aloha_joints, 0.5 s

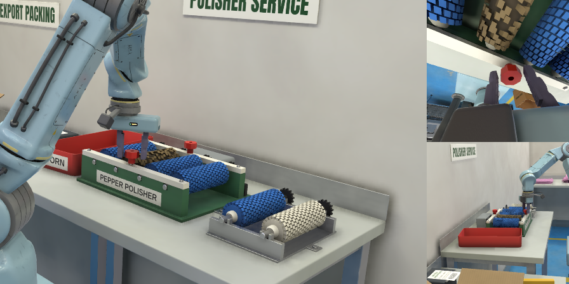R joints 50 26 82 122 -49 68 -8, 417 88 101, 0 0 -100, 60 -80 0, 41. Torso joints 428. Camera -361 -811 404, 75 62 -22, 65 -76 7
[0.881, 0.447, 1.428, 2.123, -0.857, 1.195, -0.145, 0.56, 0.428]

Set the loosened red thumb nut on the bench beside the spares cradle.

[0.687, 0.331, 1.119, 2.064, -0.671, 1.126, 0.764, 0.56, 0.428]
